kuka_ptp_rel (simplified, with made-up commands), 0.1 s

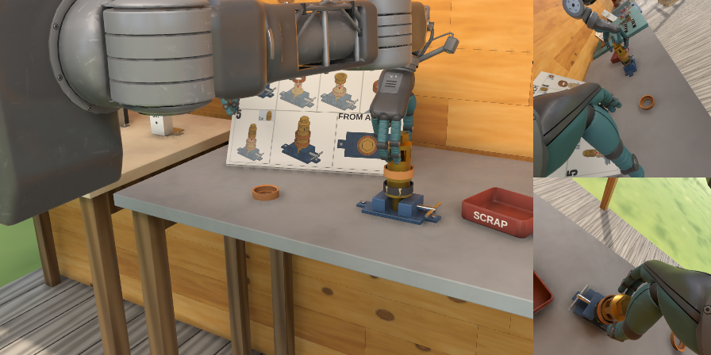R joints 87 17 -95 37 101 -105 -160, 650 -241 135, 27 1 -96, -96 0 -27, 57, tips 15 12 124, 24 84 125, 7 83 125, -10 42 60. L joints 60 38 -47 79 88 -79 -44, 614 190 170, 0 -1 -100, -29 96 -1, 96, tips 15 12 123, 21 -106 124, 4 -106 125, -13 -107 122. Torso joints 375. Base. Camera -390 -657 483, 77 53 -34, 56 -83 -4

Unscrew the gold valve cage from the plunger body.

R: PTP_REL {A1 -0.09, A2 0.07, A3 0.36, A4 -0.21, A5 0.29, A6 0.09, A7 1.73}
R: GRIP(55.7)
R: SET_ring({ring_x 0.0, ring_y -0.4, ring_z 1.9})
